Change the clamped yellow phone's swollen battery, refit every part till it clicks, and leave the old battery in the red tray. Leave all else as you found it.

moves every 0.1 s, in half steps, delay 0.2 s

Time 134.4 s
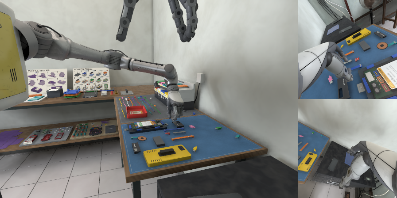C515 R503489327500600500600500505103t509490633i525612635m507613635r489613631e482453240 L529578433487599492469503595012t516471622i518431624m507453580r489457571e447502474

L501520498t500499500i500503499
Lt500496499i501507498m500500498r500500498
L496500498499500497500t500500501i500500501m499500500r500500501
Lt500495499i500503499m500500499r500500499
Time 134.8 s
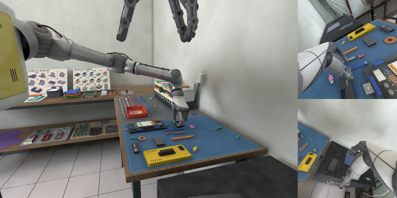C515 R503489327500600500600500505103t509490633i525612635m507613635r489613631e482453240 L534584432487599493469503595008t517467622i518433623m507453580r489457571e453506468

Lt500500501i499497501m500500501r500500501
Lm500500501
hold
Lt500501500
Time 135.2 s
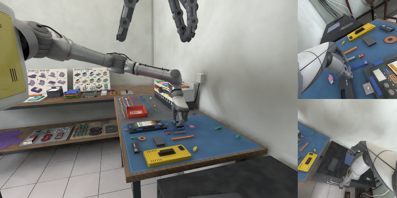C515 R503490327500600500600500505103t509490633i525612635m507613635r489613631e482453240 L534584432488599492469504595004t517465622i518435623m507453579r489457571e453506468

L496498498
L490508498500506500500
L483520499500510500500
L483526499500510500500
L489526500
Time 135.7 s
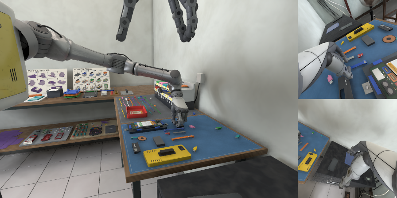C515 R503489327500600500600500505103t509490633i525612635m507613635r489613631e482453240 L532585432488599492471504596007t517466622i518433624m507453580r489457571e453507468

L494516498
L497504497
hold
hold
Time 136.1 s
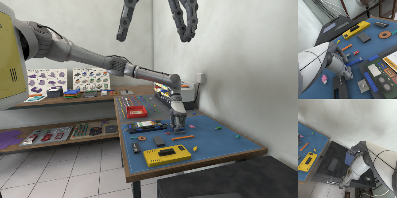C515 R503490327500600500600500505103t509490633i525612635m507613635r489613631e482453240 L531590432488599493474504597007t517466622i518433624m507453580r489457571e453510467

Lt501496500i501503500
Lt501495500i501505500
Lt501495500
Lt501495500i500505500
Lt501495500i500505500
